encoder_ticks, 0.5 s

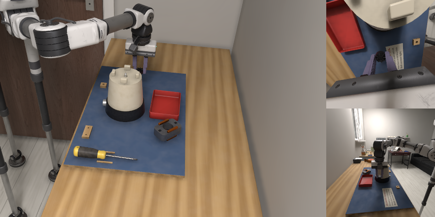R joints 39 103 -89 116 -77 86 -33, 649 144 120, -1 -1 -100, -94 -33 1, 27. Torso joints 602. Base. Camera 1122 -900 827, -26 75 -61, 92 38 8
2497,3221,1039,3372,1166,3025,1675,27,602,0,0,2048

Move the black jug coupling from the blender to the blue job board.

2468,3153,920,3379,1047,2946,1708,0,602,0,0,2048
